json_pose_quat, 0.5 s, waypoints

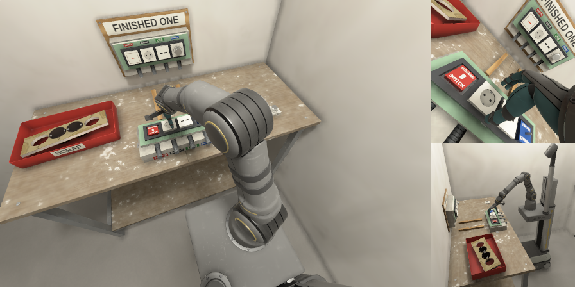R 534 148 116, 0 2 -100, 100 0 0, 69, tips 13 -1 104, 20 80 105, 5 80 105. Base. Camera 7 135 642, 54 -20 -82, -34 -94 0
{"arm": {"position": [0.534, 0.148, 0.116], "rotation": [0.008, -0.706, -0.708, -0.005], "gripper": 0.069, "thumb": [0.013, -0.001, 0.104], "index": [0.020, 0.080, 0.105], "middle": [0.005, 0.080, 0.105]}, "base": [0.000, 0.000, 0.000]}

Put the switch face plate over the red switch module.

{"arm": {"position": [0.531, -0.050, 0.129], "rotation": [0.004, -0.710, -0.705, 0.001], "thumb": [0.013, -0.002, 0.104]}}
